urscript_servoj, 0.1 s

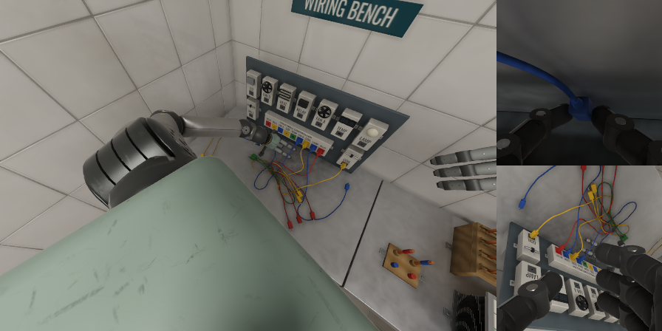R joints 131 41 -108 110 -58 36 22, 504 -73 1298, 5 44 -89, -87 46 18, 27, tips 0 -23 145, 23 21 146, 0 21 146, -23 21 146. L joints 16 60 -43 93 -17 -28 -12, 611 406 870, 68 -2 -73, -2 100 -4, 13, tips 0 19 145, 23 -102 129, 0 -12 147, -23 -99 133. Torso joints 858. Base. Camera 100 55 1571, 35 42 -84, 77 -64 0
servoj([2.2817, 0.7087, -1.8883, 1.9125, -1.0086, 0.6361, 0.3919]) # right
rq_move(201) # right
set_thumb([0.000, -0.023, 0.145]) # right
set_index([0.023, 0.021, 0.146]) # right
set_middle([0.000, 0.021, 0.146]) # right
set_ring([-0.023, 0.021, 0.146]) # right
servoj([0.2872, 1.0450, -0.7471, 1.6155, -0.3033, -0.4914, -0.2044]) # left
rq_move(228) # left
set_thumb([0.000, 0.019, 0.145]) # left
set_index([0.023, -0.102, 0.129]) # left
set_middle([0.000, -0.012, 0.147]) # left
set_ring([-0.023, -0.099, 0.133]) # left
set_torso([0.858])
set_base([0.000, 0.000, 0.0000])

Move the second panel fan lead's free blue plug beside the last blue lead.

servoj([2.2824, 0.7098, -1.8876, 1.9144, -1.0087, 0.6355, 0.3929]) # right
set_thumb([0.000, -0.023, 0.144]) # right
set_index([0.023, 0.022, 0.146]) # right
set_middle([0.000, 0.022, 0.146]) # right
set_ring([-0.023, 0.022, 0.146]) # right
servoj([0.2268, 1.1143, -0.7341, 1.7115, -0.2792, -0.5088, -0.1639]) # left
rq_move(255) # left
set_thumb([0.000, 0.002, 0.137]) # left
set_index([0.023, -0.096, 0.134]) # left
set_middle([0.000, 0.014, 0.132]) # left
set_ring([-0.023, -0.094, 0.137]) # left
set_base([0.000, 0.000, -0.0001])
